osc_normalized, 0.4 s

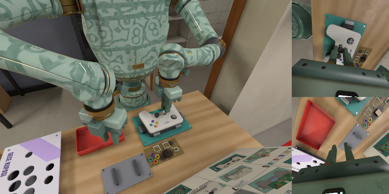R 467 -209 934, 1 0 -100, 65 76 1, 24. L 389 23 905, 0 0 -100, 100 0 0, 18. Base. Camera 730 -198 1302, -71 28 -65, 39 92 -2

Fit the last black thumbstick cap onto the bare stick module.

[0.000, 0.000, 0.000, 0.000, 0.000, 0.000, 0.56, 0.001, -0.002, -0.042, 0.000, 0.000, 0.000, 1.00, 0.000, 0.000, 0.000]
